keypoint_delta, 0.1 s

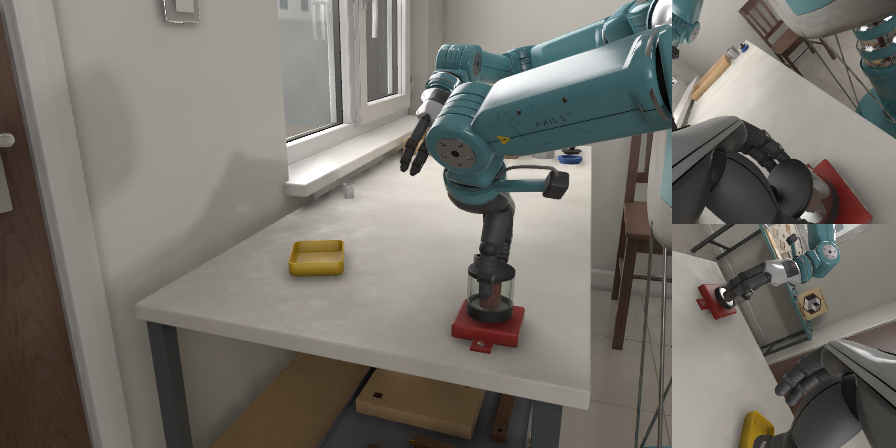R 125 195 914, -41 91 -8, -28 -21 -94, 44, tips 15 17 124, 21 77 125, 4 77 125. L 182 275 632, 0 100 0, -40 0 -92, 63, tips 15 -8 125, 22 -86 126, 4 -86 125. Base. Camera 350, -1 30 95, 100 4 0

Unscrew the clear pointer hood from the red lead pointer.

R500500500499499496501500505t500500500i500500500m500499500 L501501501473499524526500473t500501500i500500500m500500500
